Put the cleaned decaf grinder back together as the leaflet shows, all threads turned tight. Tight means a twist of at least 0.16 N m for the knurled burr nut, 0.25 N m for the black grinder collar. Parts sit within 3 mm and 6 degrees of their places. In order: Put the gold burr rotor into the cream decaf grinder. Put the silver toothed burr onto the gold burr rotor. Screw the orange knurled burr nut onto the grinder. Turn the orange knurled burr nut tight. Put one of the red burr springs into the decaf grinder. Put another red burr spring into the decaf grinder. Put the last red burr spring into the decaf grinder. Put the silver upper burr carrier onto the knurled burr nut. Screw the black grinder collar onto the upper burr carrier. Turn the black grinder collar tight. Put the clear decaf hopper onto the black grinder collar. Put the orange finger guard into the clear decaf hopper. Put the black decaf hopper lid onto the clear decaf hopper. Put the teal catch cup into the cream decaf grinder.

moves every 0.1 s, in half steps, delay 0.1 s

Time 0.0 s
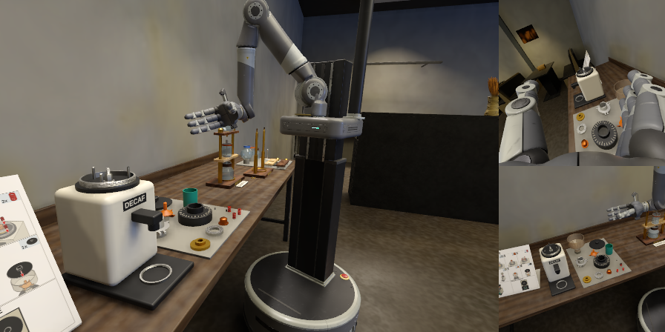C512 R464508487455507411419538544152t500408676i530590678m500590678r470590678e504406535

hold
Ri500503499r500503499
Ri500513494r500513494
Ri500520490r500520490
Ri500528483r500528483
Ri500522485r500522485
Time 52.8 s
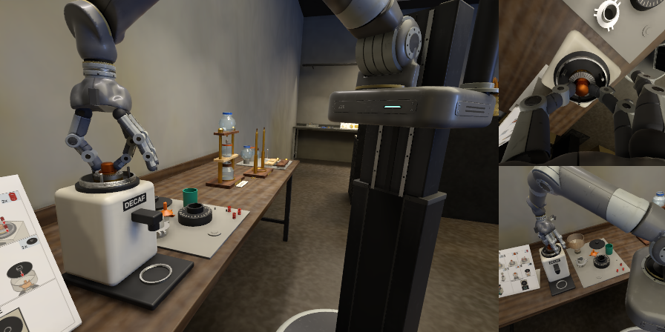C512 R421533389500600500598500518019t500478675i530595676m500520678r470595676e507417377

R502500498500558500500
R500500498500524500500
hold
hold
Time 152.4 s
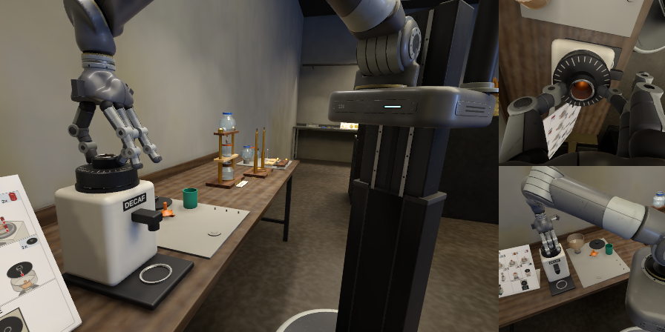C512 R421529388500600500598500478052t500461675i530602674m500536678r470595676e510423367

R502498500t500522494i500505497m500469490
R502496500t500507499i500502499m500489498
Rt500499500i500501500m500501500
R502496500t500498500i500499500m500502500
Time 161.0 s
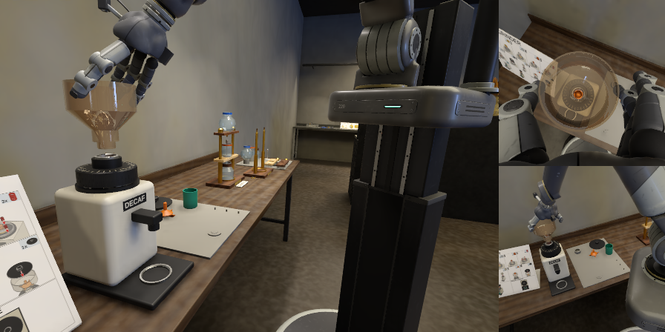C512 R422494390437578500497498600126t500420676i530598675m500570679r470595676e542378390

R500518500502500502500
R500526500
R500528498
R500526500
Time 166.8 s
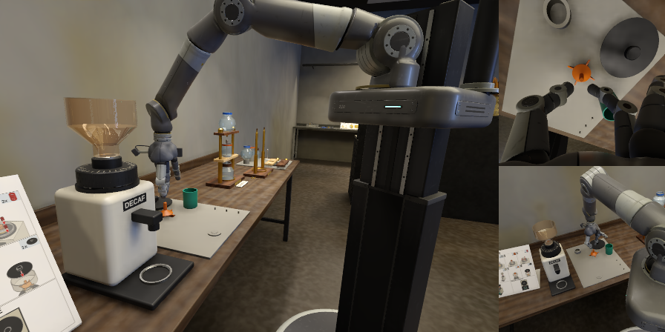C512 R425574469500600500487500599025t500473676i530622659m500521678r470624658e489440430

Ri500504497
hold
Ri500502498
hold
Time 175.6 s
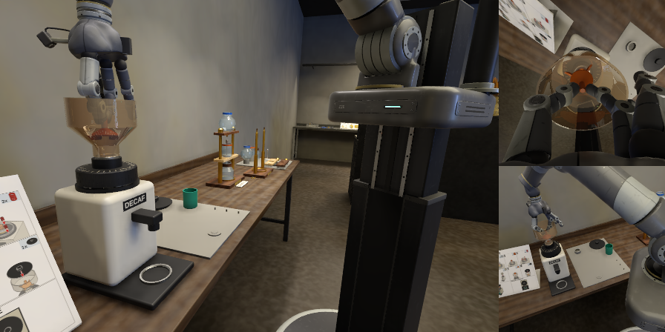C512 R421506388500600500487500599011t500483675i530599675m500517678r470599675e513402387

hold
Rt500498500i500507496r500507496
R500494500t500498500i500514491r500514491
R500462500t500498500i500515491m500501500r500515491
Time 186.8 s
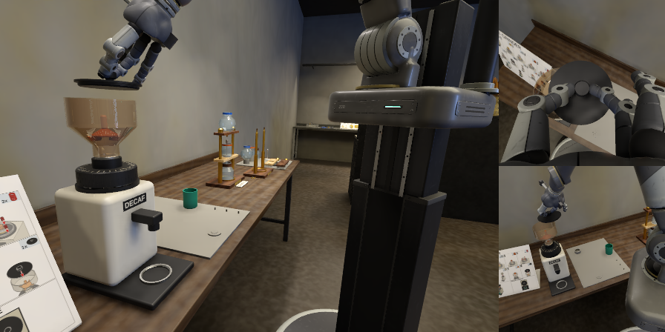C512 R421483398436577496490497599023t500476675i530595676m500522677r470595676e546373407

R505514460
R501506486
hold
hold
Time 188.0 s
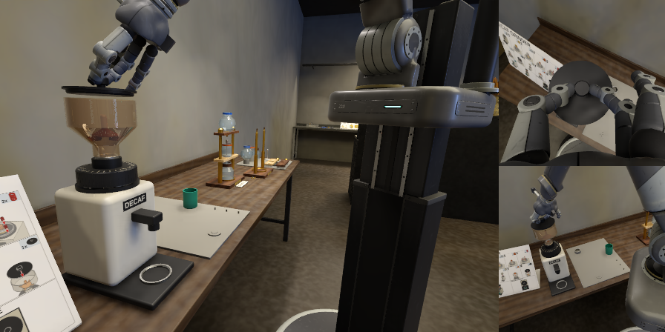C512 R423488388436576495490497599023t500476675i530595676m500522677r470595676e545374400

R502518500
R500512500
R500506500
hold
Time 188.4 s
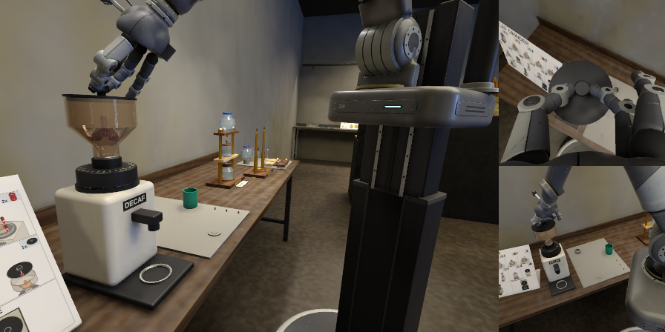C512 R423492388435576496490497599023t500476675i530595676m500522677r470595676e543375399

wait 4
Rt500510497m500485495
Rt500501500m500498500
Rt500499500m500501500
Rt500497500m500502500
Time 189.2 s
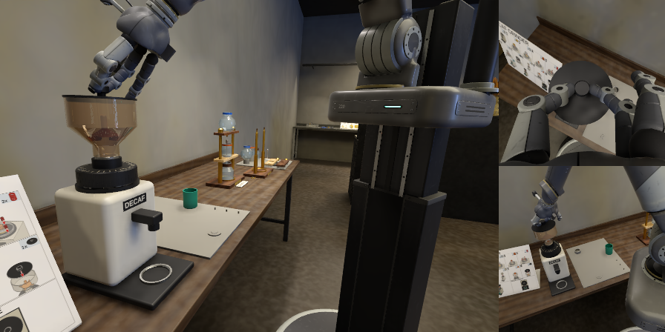C512 R423492388435576495490497599025t500475676i530595676m500523678r470595676e543375399

Rt500496499m500503499
Rt500492500i500507497m500507500r500507497
Rt500484500i500517491m500515500r500518490
Rt500478500i500520488m500521500r500520489
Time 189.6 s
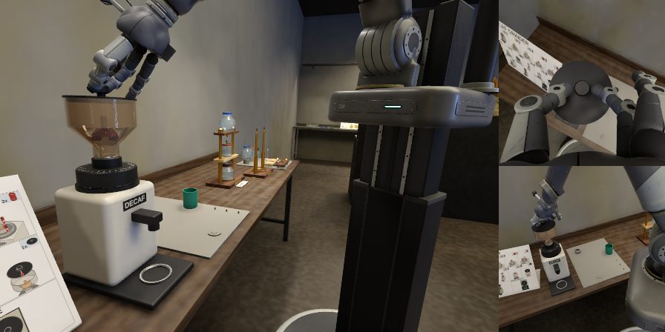C512 R423491388435576495490497599036t500470675i530599675m500529678r470598675e543375399

Rt500482500i500519486m500517500r500518488
Ri500513490r500513490
Ri500509493r500506495
Ri500505496r500508493
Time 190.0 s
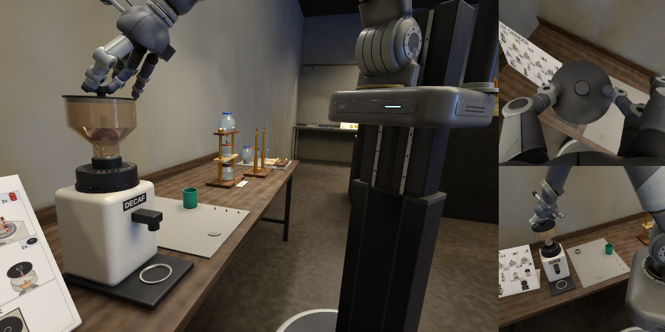C512 R423492388435576495490497599074t500451676i530620660m500547678r470618663e543375399

R500486502i500503498r500505496
R500454502r500504496
R505434516500502500500r500502498
R514438547500506500500
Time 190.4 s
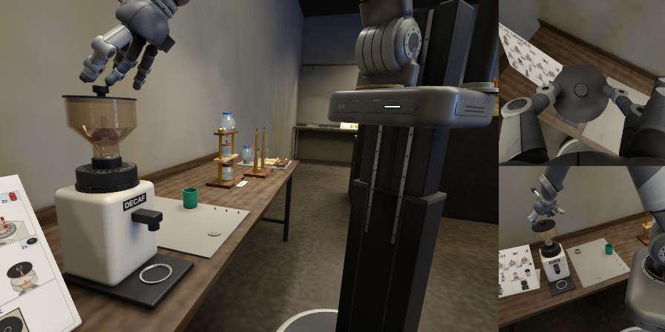C512 R423485389435576495490497599075t500450676i530625657m500548678r470623658e545374400

R518462572500506500500
R519498584500506502500
R519522582500506502500
R516530570500506502500
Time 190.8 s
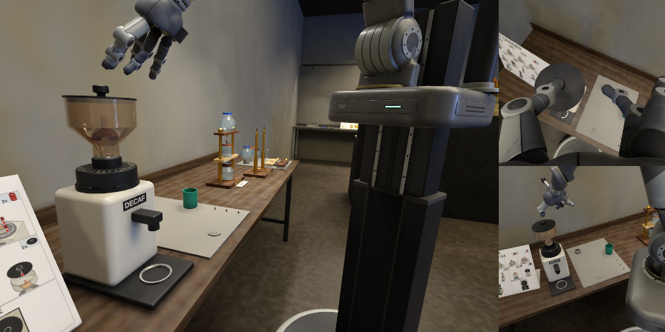C512 R427480405434575498494497600075t500450676i530625657m500548678r470624657e552370407

R515530559
R514530553500504500500
R512532553500506500500
R514536551
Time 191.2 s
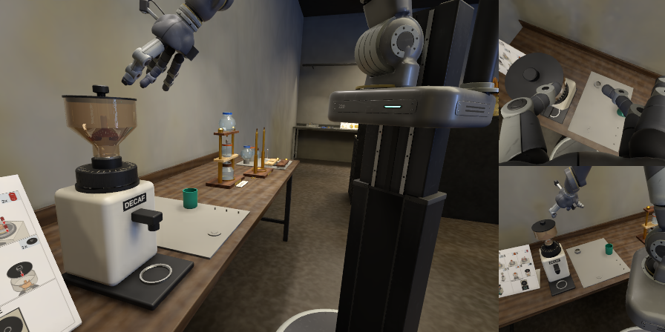C512 R430486418434575501498497600075t500450676i530625657m500548678r470624657e551370415

R514538551500504502500
R513542559500506502500
R517552566498506502500e476514548
R518560574498506502500e471520558
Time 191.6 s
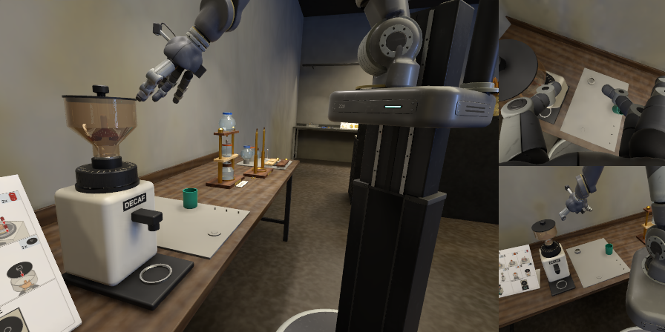C512 R433496430433574503502497600075t500450676i530625657m500548678r470624657e547371424

R520566578500506502500e467524563
R519568580500506502500
R520572578500506502500
R520574576500508502500
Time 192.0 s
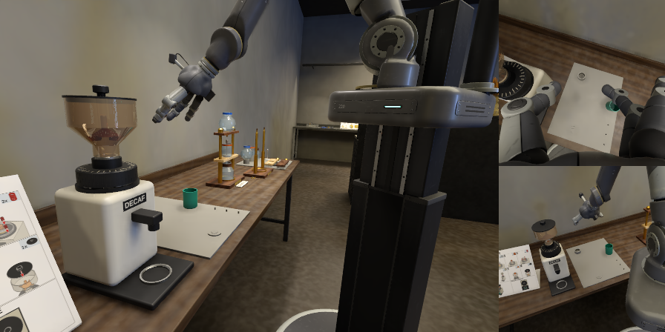C512 R437510448432573506506498600075t500450676i530625657m500548678r470624657e540377438

R520574576500508502500
R518576574500508502500
R518576572500506502500
R518580570502506502500
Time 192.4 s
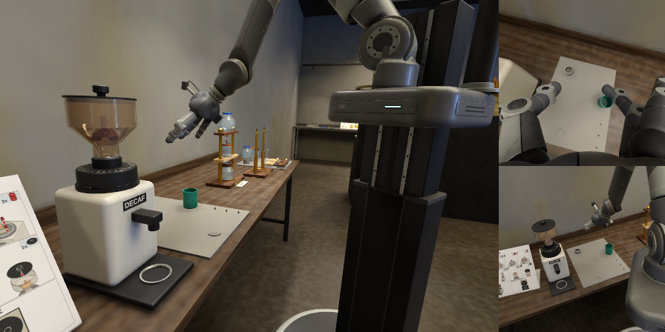C512 R441527464432572509512499599075t500450676i530625657m500548678r470624657e532386453

R518580570502508502500
R517582566500508502500
R517584562500508502500
R517588560500508500500
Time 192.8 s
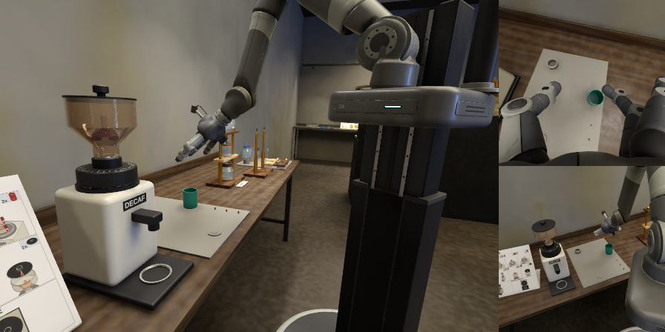C512 R445545479431571513517499599075t500450676i530625657m500548678r470624657e526401467

R513590555500506500500
R512590545502504502500e478584544
R509584531e477578532
R505566516500502500500
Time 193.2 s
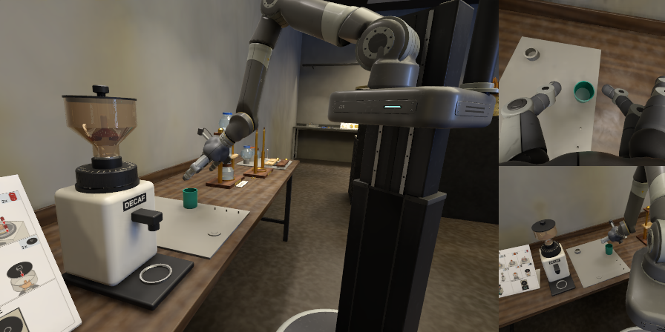C512 R448565490431571516520498598075t500450676i530625657m500548678r470624657e521418479

R501534508
hold
hold
hold
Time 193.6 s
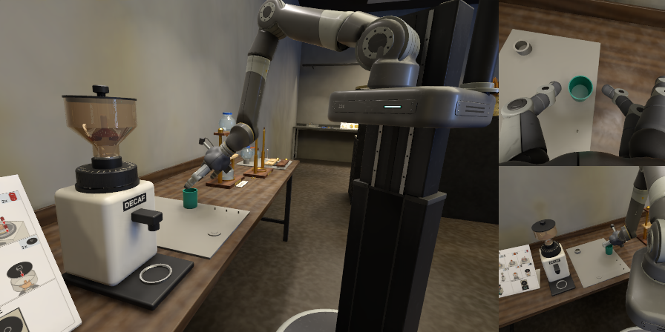C512 R448572492431571516521499598075t500450676i530625657m500548678r470624657e519427483

hold
hold
hold
R488520501
R478540502
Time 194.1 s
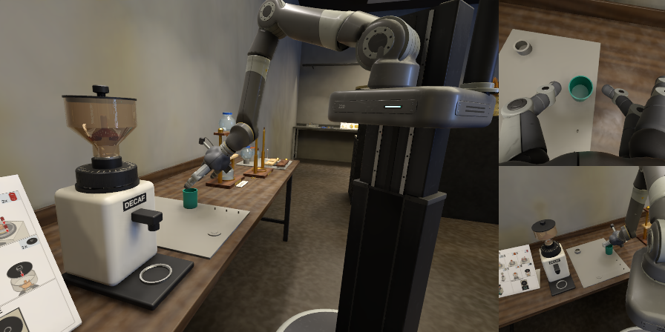C512 R448572492431571516521498598075t500450676i530625657m500548678r470624657e519427482

R482548502
R494544501
R500538500
R502532500
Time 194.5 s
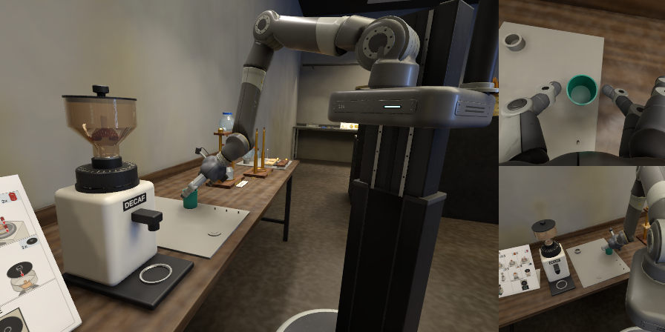C512 R445582492431571516521499598075t500450676i530625657m500548678r470624657e516436484

R500518500
hold
R500498500
hold
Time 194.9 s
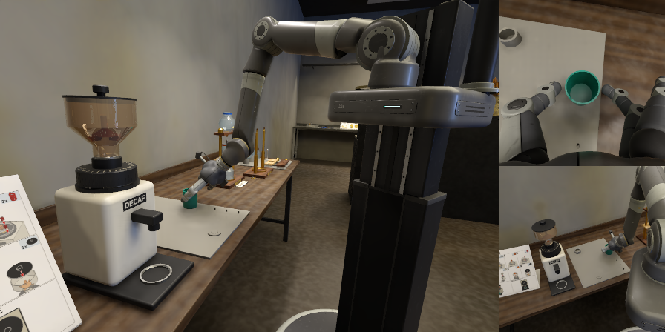C512 R444586492431571516521499598075t500450676i530625657m500548678r470624657e515441484

Rt500504500m500496500
Rt500512500m500488500
hold
Rt500511500m500489500
Rt500503500i500499501m500495500r500499501
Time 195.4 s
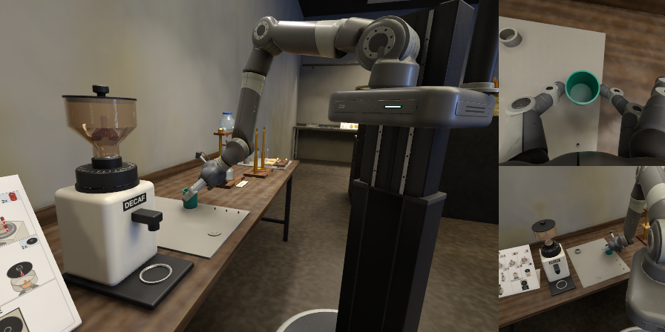C512 R444586492431571516521498598056t500459676i530625657m500538678r470624657e515440484

Rt500506499i500496504m500490498r500494505
Rt500510498i500493506m500484496r500493506
Ri500491507m500483496r500492506
Rt500513498i500490507m500482496r500492506
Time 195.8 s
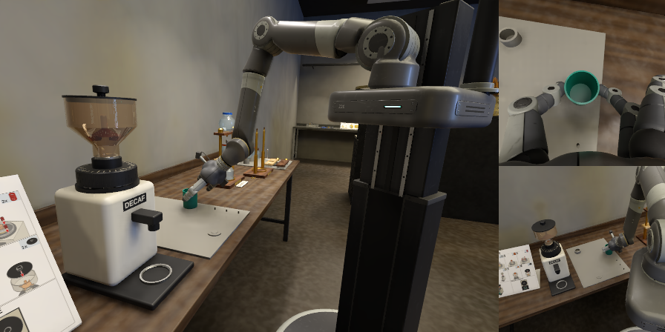C512 R444586493431571516521498598052t500460676i530619662m500536678r470619662e515440484

Ri500494505r500492506
Rt500513497i500498502r500492505
Rr500492505
Ri500499500r500492505
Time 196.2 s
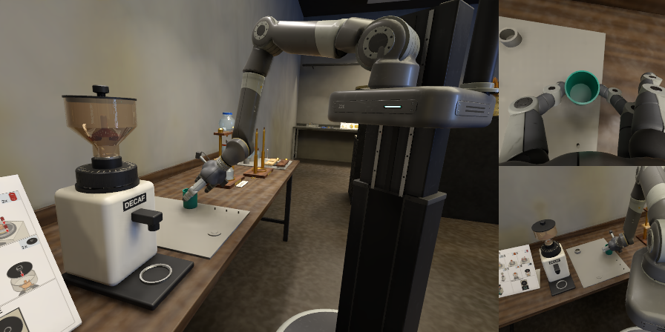C512 R444586493431571516521499598052t500461676i530609670m500536678r470609669e515440484

R502496498r500492505
R505482482r500492505
R511468463500498500500
R519468435
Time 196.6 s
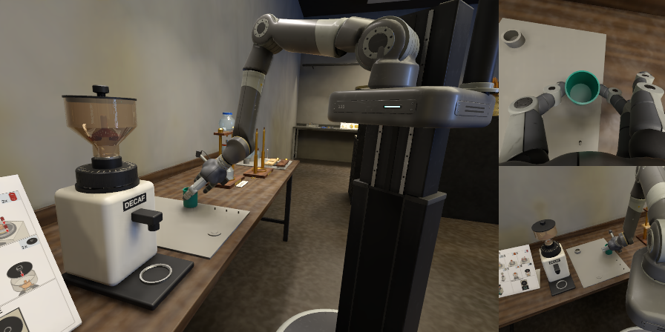C512 R445583490431571516521499598052t500462676i530602674m500536678r470600674e515439484

R525476414500498500500e479472464
R526484402
R527488400500498500500
R526490402500496500500
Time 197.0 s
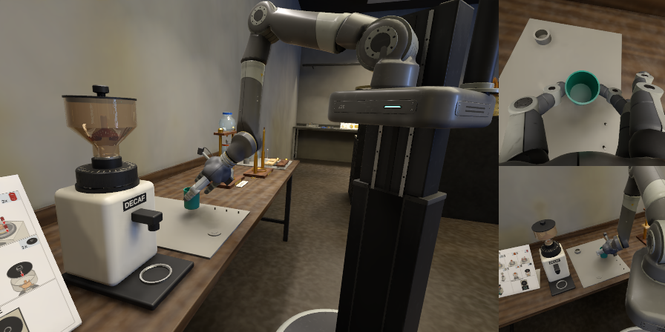C512 R451578471431571515520498598052t500462676i530602674m500536678r470598676e511432477

R526492402
R524492402500498500500
R524494402500496500500
R523494400
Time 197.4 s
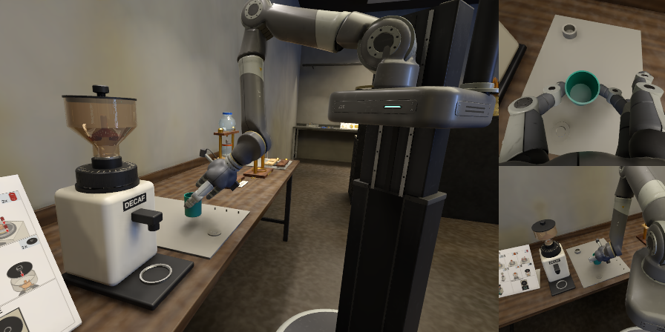C512 R456576449431571514517498598052t500462676i530602674m500536678r470598676e506432469

R523494400
R521496399500498500500
R521498399500496500500
R519498399
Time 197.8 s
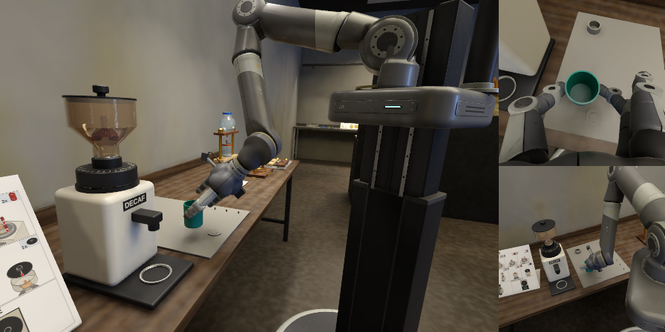C512 R461575427431571512516498599052t500462676i530602674m500536678r470598676e499435459

R517498399500498502500
R515498399500498502500
R513500399498496500500
R507502398
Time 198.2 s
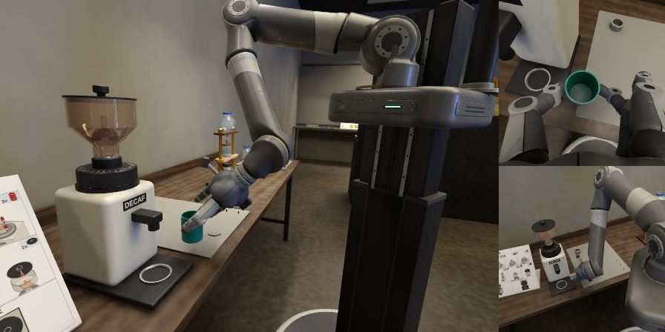C512 R465575405430571511514498599052t500462676i530602674m500536678r470598676e492441446

R501504398500498500500
R488506399e484528430
R475510410500498500500e489526443
R459512442e493514465
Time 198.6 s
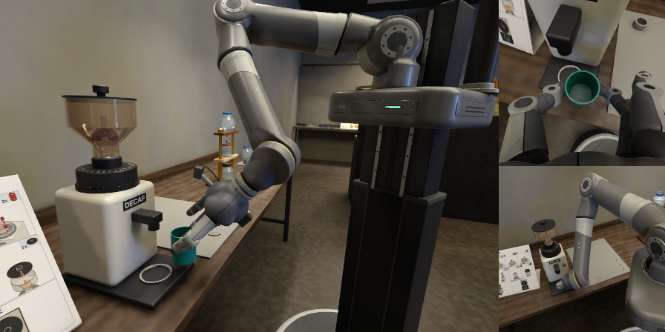C512 R464576382430571510513498599052t500462676i530602674m500536678r470598676e488447430

R452514474498498500500e497506488
R466508493e500502502
Re501502506
R500498502
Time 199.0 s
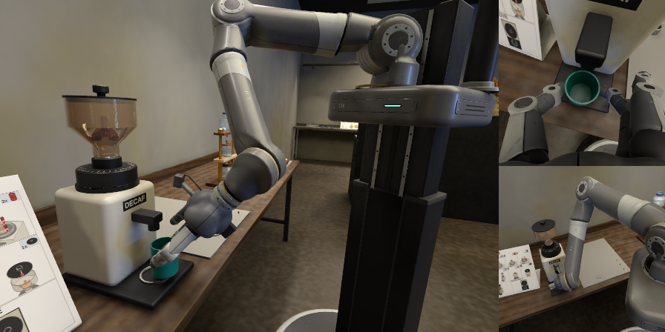C512 R456579377430571509512499599052t500462676i530602674m500536678r470598676e487449425

R500500502
hold
hold
hold
